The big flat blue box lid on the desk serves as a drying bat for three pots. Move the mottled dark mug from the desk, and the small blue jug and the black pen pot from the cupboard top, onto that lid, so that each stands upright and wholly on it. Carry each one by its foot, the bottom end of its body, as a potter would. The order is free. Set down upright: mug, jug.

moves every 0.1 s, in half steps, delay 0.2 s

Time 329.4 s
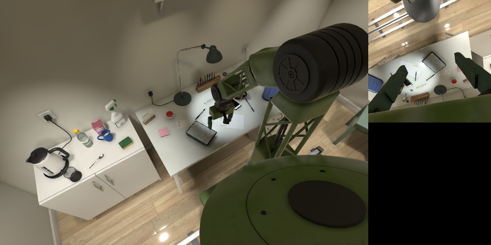C556 R533723390500600500408500461104e561570323

hold
B500503501
B500510503
B500519505
B500529508
B500539510
B501547512
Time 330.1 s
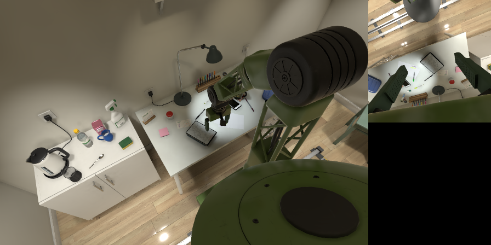C556 R527723387500600499409500460104e557570320

B501552514
B501557516
B503561517
B504563517
B504563517
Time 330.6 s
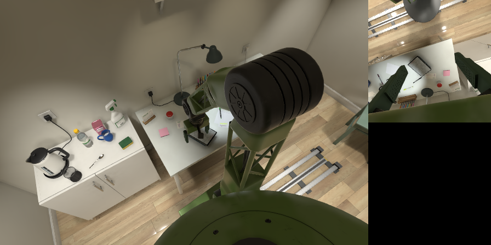C556 R498723370500600500411500455104e533570306

B505562517
B506560517
B506556516
B506550514
B506543512
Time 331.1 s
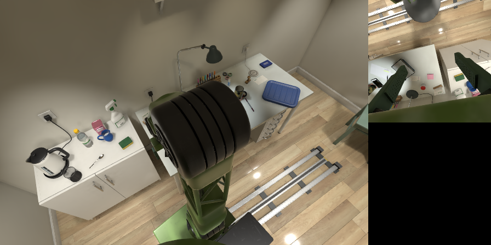C556 R462723350501600500414500449104e502570288

B505535509
B504526507
B503517505
B501508502
hold
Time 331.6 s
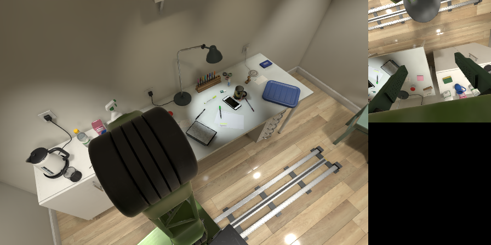C556 R442723338501600500416500446104e482570276

hold
hold
hold
hold
hold
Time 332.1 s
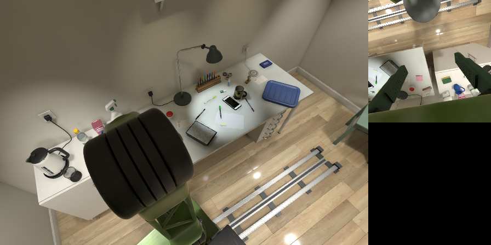C556 R441723337500600500416500446104e480570275

R496506505498504499500
R488514512496512498500
R474528527493522497500
R462542537489532495500
R453550546485540495500
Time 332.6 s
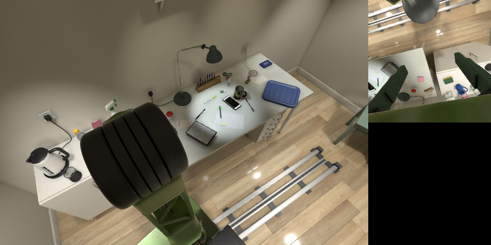C556 R439725339501600498413500451104e478570279

R449552551485544495500
R446554552484544497500
R441558554483546498500
R439560557482548500500
R435562560481550502500
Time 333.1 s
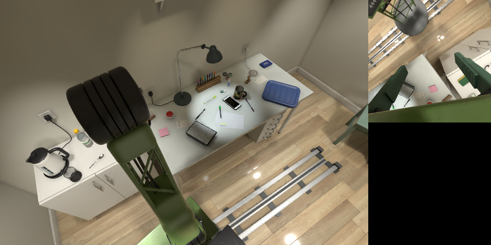C556 R425739352502598482401500489104e459577309

R430566562480554504500
R426568566481556506500
R422568569482556509500
R421568571481556511500
R420570574483558512500
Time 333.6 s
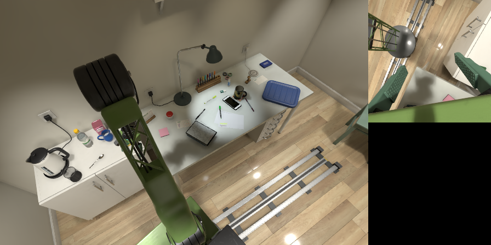C556 R406757369486593467408500539104e442593341

R420570577486558515500
R420568577488556516500
R422568578489556519500
R423566576490554520500
R427562573493552519500
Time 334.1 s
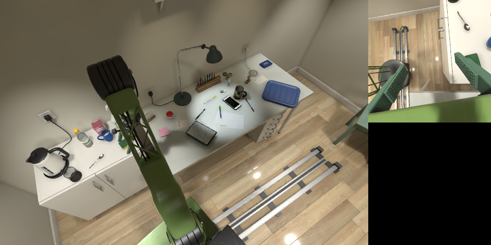C556 R384776390457584468441501580104e432614369

R428560574496550518500
R432558572498548519500
R435556571500546518500
R436556571500546518500
R436558571502546519500
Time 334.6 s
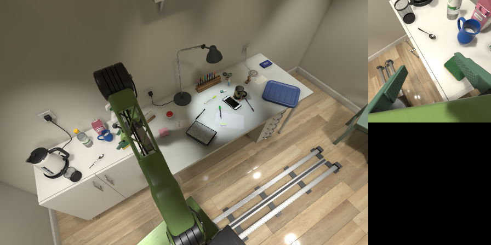C556 R367792408435575486480501598104e423634386

R436560573503546517500
R437560570504544515500
R442558565506540514500
R454548549506530512500
R466534533505518507500
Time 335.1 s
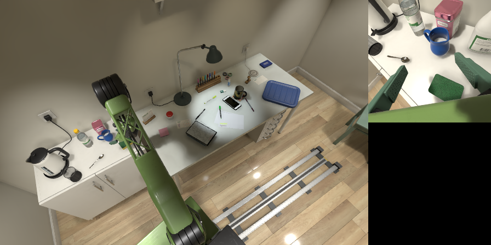C556 R348811429425563519525501597104e410656395

R483516516503510504500
R493504505502504501500
hold
hold
R487520505500500500489
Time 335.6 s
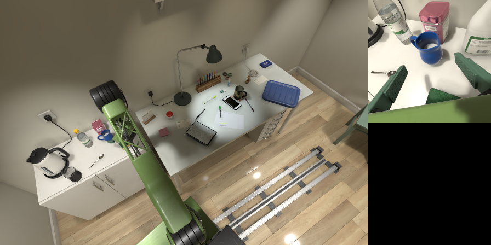C556 R341818435425559530537500593104e401667397

R472542513
R457564519
R450570525
R448564524
R451552518502500501491
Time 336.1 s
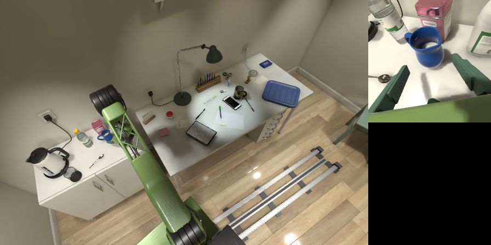C556 R334828438425559530537500593093e397675399

R462534515
R472522513500500500460
R486510506500500500460
R496500500500500500460
R498498499500500500490
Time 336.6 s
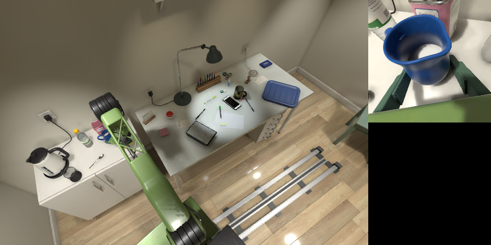C556 R324839443425559530537500593077e389689400

R498496499500500500490
R503478499500500500490
R508454497
R527432491500498500500
R550424484
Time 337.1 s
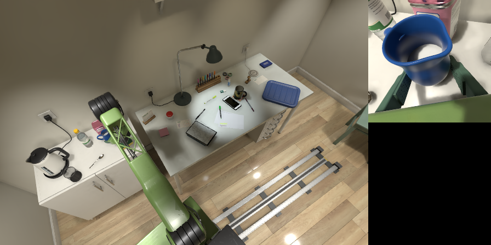C556 R324837443425559530537500593072e389688399

R576428477500496500500
R592440471500494500500
R594454472499494502500
R586464475499494502500
R566476479500494500500
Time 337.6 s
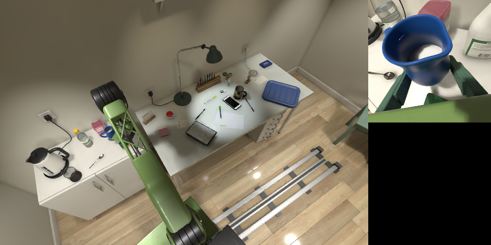C556 R342818437424559528534500594072e401669398

R545484484
R524494492
hold
hold
hold
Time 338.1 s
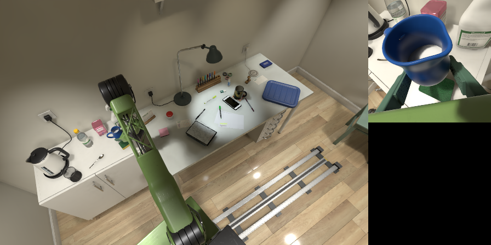C556 R355813433423559525531500595072e412662400

B500499499
B500496495
B499491487
B497484477
B496476467
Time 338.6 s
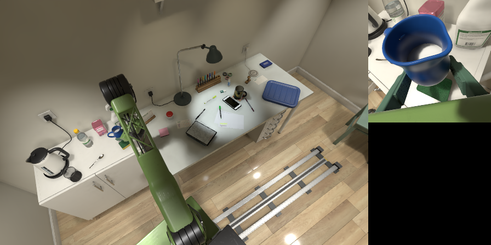C556 R357814435424559526532500595072e413662401

B496470458
B496464449
B497458442
B499452436
B502447431
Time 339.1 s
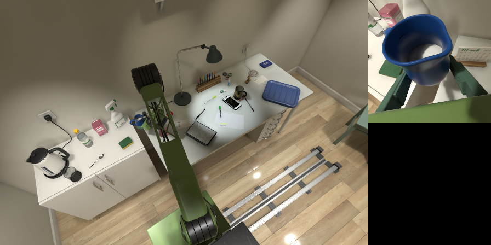C556 R394814458428559536544500590072e446662418

B504443427
B507441424
B512440421
B515440420
B518441421
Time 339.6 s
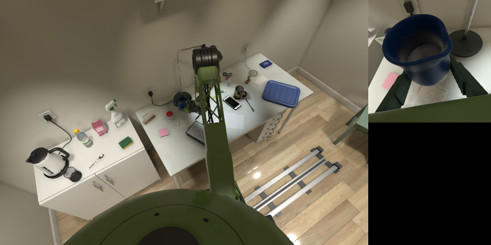C556 R476813496440559554566500575072e515662444

B522444423
B524448426
B525452430
B525458435
B525464441
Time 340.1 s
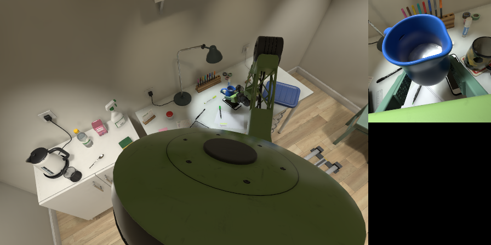C556 R572814521458559569585500552072e594662459

B523470448
B520475456
B516481464
B512487474
B508493484
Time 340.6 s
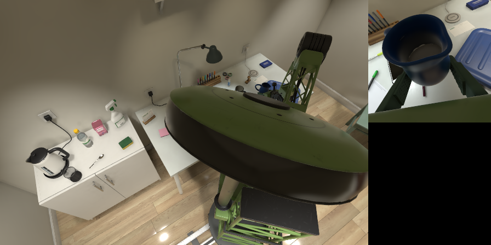C556 R641814525474559576595500532072e649662460

B504497493
hold
hold
hold
hold
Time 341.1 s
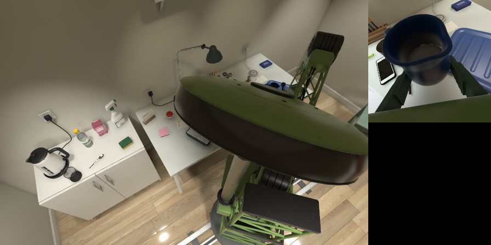C556 R657814524478559578596500527072e662662458

R516504519
R533510541
R550518561501502502500
R563520575
R570524584500504500500
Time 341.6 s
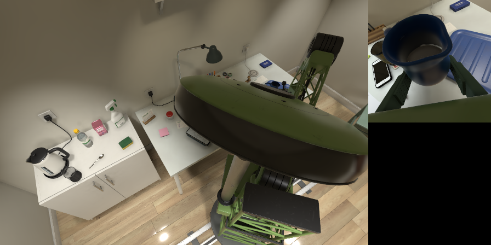C556 R660815528478559578596500527072e663664459

R574530586
R572532587502504499500
R572538587
R570546584
R567554579502504499500
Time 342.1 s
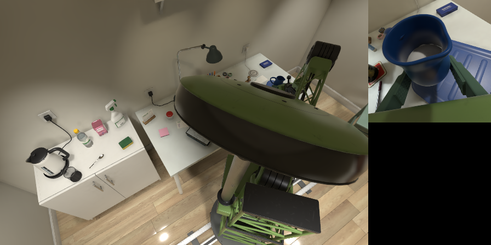C556 R679823551480559578597500525072e670678463

R556564567
R542568552
R526560529
R511546510
R503524501
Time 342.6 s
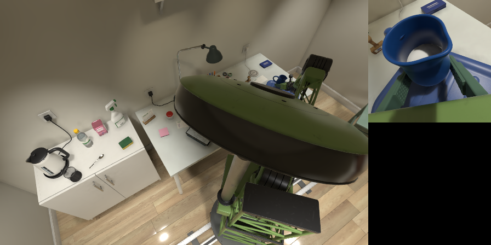C556 R696841572481559579597500523072e676703469

R502508499
hold
hold
hold
hold
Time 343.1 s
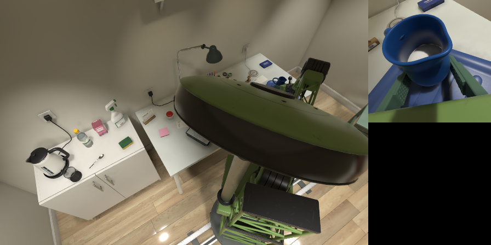C556 R697846572482559579597500523072e677710470

hold
hold
hold
R500500500
R500504500
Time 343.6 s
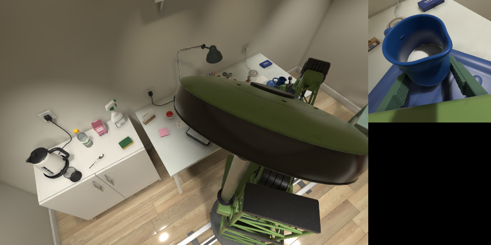C556 R696846572482559579597500523072e677710470

R499506498
R499506498
R500506500
R500508500
R500508500
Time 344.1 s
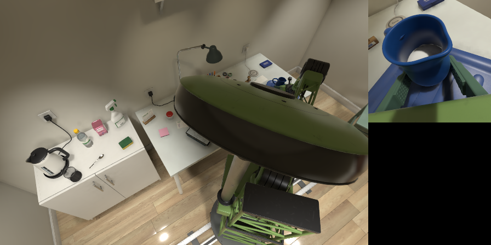C556 R696848572482559579597500523072e677712470

R500508500
R499508498
R500498500
R499498498
hold
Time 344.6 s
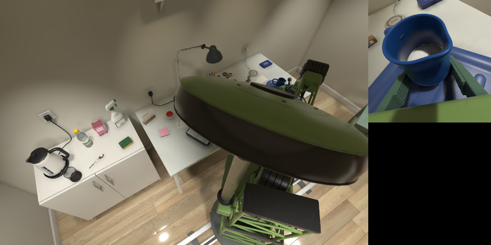C556 R696849573482558579597500523072e677714470

hold
hold
hold
R500500500500500500522
hold
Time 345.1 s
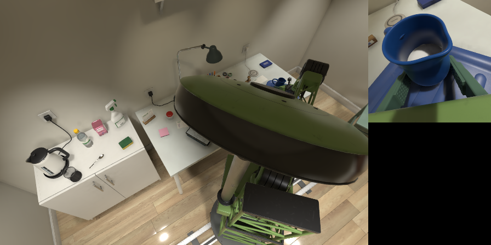C556 R696849572482559579597500523072e677713470

hold
R499500498
hold
hold
hold
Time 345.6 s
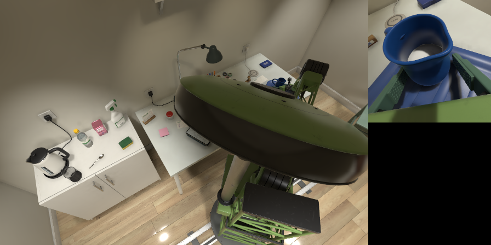C556 R696849572482559579597500523094e677713470

hold
hold
R501502502
hold
hold
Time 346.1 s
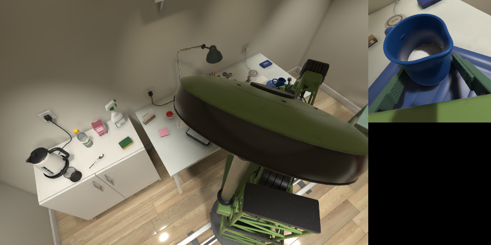C556 R696849572482559579597500523094e677713470

hold
R506482478
R511460456
R514436441
R507426438501500502510
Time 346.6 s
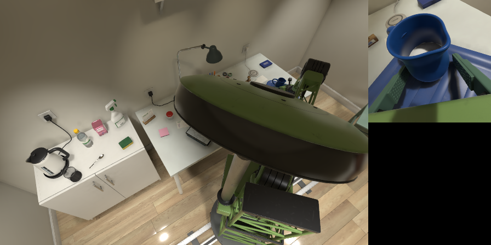C556 R697847569482559579597500522094e678711469

R487420435504500502500
R465420433508498502500
R440424431514496504500
R427428427516496504500
R419430425516496504500
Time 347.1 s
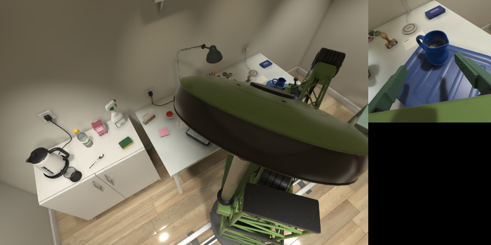C556 R693826551481555582597500523104e680688461

R414432425517496506500
R414432425517496506500
R415434427517496506500
R417440430517496506500
R424448438516498504500
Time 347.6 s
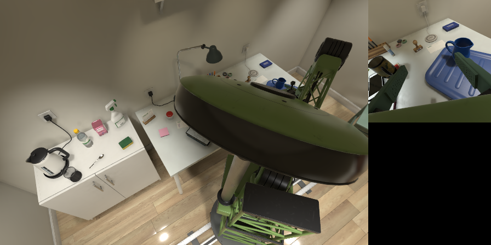C556 R674809533478542588597500525104e674670456

R442458453514498504500
R458470469509496504500
R479488484
R492498495
hold
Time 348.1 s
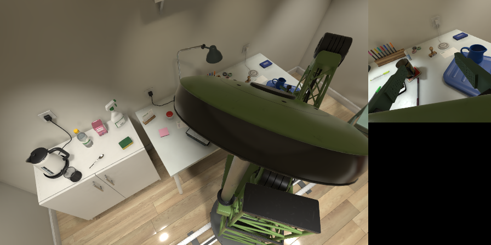C556 R656796518475529592597500526104e669662454

hold
B499501502
B496503507
B492507515
B489511524
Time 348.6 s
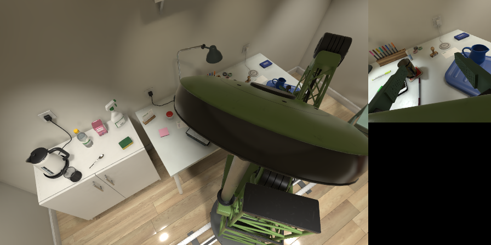C556 R655796517474529592596500527104e669662454

B485515532
B481519539
B477524546
B475529553
B473534559
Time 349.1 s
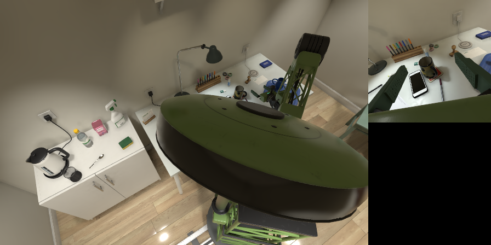C556 R620796518463529588592500538104e646662457

B472538564
B471543569
B471549573
B472554576
B474557579
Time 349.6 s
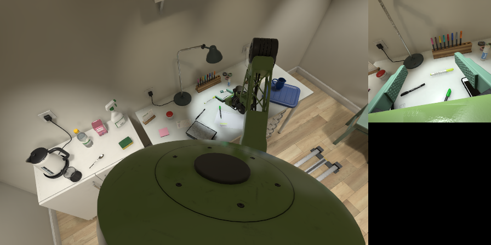C556 R554796511445529579582500557104e587662456

B477560581
B481562581
B485563581
B488563581
B492562580
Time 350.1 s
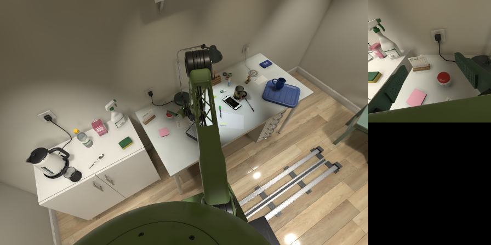C556 R458796482424529559561500579104e506662440

B497560577
B501557574
B504553570
B506548565
B507543560
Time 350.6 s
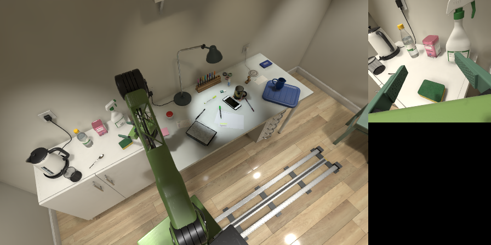C556 R370796435410529534535500594104e429662409

B508537554
B509531548
B509526541
B508521533
B506516526
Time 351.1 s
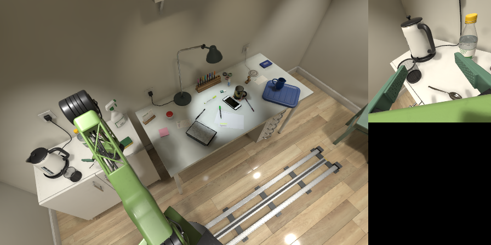C556 R310796387405529511512500599104e377662378

B504511518
B503506510
hold
hold
hold
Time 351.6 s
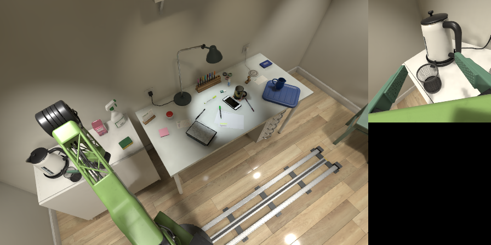C556 R294796371404529504505500600104e358662364

hold
hold
hold
R513520482500508494500
R524542463499516492500
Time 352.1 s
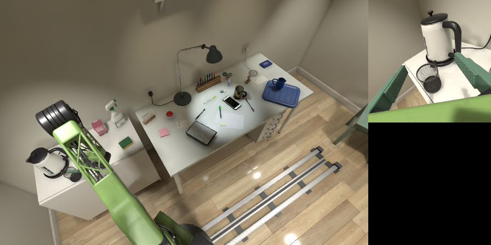C556 R294796371404529504505500600104e358662365

R520566453499520489500
R509582460499520489500
R493572475499512492500
R484550491500506497500
R489526501
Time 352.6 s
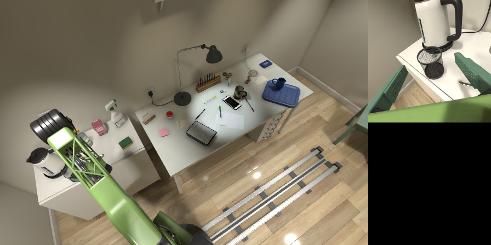C556 R298811362409537517519500598104e347671361

hold
R500500500
hold
R497504500498500499495
R485522502
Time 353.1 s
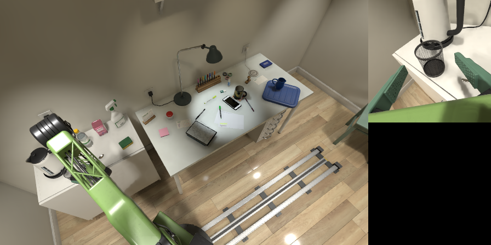C556 R296816362409537519521500598104e342678360

R469544505
R452566509
R444574512
R443568511501500498500
R448554510501500498491
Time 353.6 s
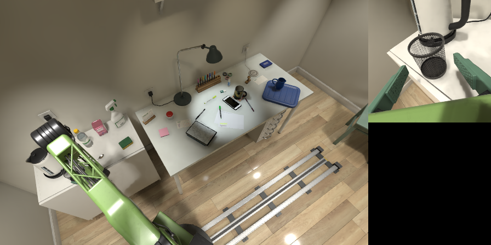C556 R288827363409538519520500598099e337686359

R459534507
R469522508
R483510504
hold
R500500500
